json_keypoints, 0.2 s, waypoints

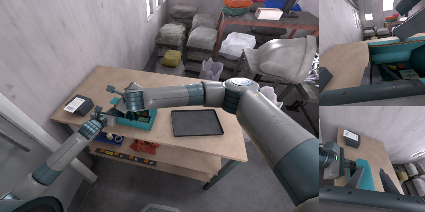R 614 273 236, 63 50 -60, 78 -42 47, 60. L 643 344 99, 91 -9 -41, -9 -100 2, 2. Base. Camera 131 14 739, 66 9 -75, 14 -99 0
{"right": {"points": [538.9, 213.1, 307.6, 583.2, 289.8, 217.4, 645.2, 256.6, 254.8]}, "left": {"points": [534.7, 354.6, 148.1, 642.4, 332.6, 98.8, 644.5, 354.8, 98.4]}, "base": [0.0, 0.0, 0.000]}

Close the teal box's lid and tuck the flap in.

{"right": {"points": [542.2, 213.2, 271.3, 586.8, 289.2, 180.6, 648.7, 255.8, 218.2]}, "left": {"points": [535.8, 354.8, 149.6, 642.8, 332.5, 98.8, 644.9, 355.2, 98.3]}}
